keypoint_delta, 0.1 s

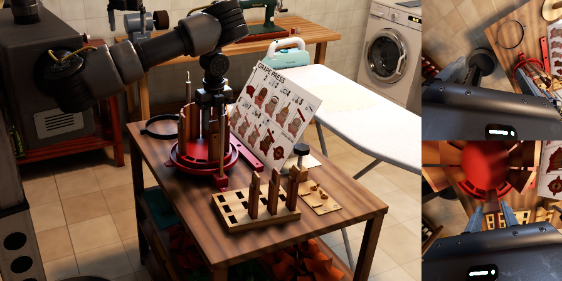R 15 674 1281, 0 100 -1, 91 0 41, 41. L -297 462 1614, 0 100 0, 96 0 -29, 110. Base. Camera 1681, 0 50 87, 100 -1 0

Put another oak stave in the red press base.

R505465497498500504501500498 L499500500 B500500500
